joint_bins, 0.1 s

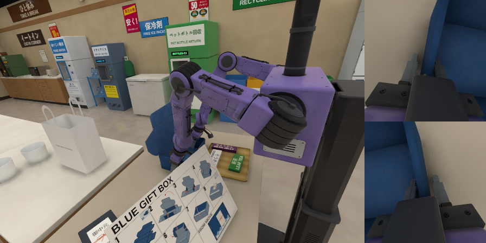R joints 116 -8 13 97 -91 -12 103, 526 -124 25, 32 2 -95, 7 -100 0, 32. L joints 116 -5 17 100 -94 -21 116, 509 125 24, 32 2 -95, 8 -100 0, 32. Torso joints 813. Base. Camera 59 687 637, 50 -75 -43, -85 -52 -9

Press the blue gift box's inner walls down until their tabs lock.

127 126 129 124 136 118 123 87 128 123 128 124 140 120 121 94 128 128 128 128
